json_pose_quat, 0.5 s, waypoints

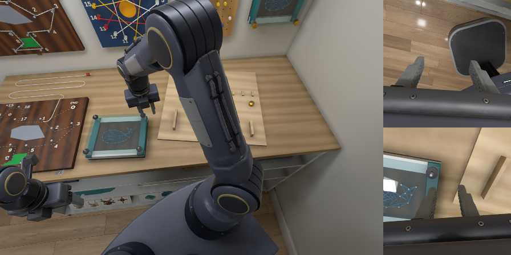R 484 -158 98, 0 0 -100, -31 -95 0, 34. L 311 200 121, 0 0 -100, -35 -94 0, 72. Base. Head -36 58. Camera 28 -40 690, 43 -31 -85, -59 -81 0
{"right": {"position": [0.484, -0.158, 0.098], "rotation": [0.000, -0.987, 0.159, 0.000], "gripper": 0.034}, "left": {"position": [0.311, 0.200, 0.121], "rotation": [0.000, -0.984, 0.177, 0.000], "gripper": 0.072}, "base": [0.000, 0.000, 0.000], "head": [-0.627, 1.015]}

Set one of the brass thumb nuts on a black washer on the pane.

{"right": {"position": [0.481, -0.331, 0.081]}, "left": {"rotation": [0.001, -0.984, 0.177, 0.000]}, "head": [-0.625, 1.015]}
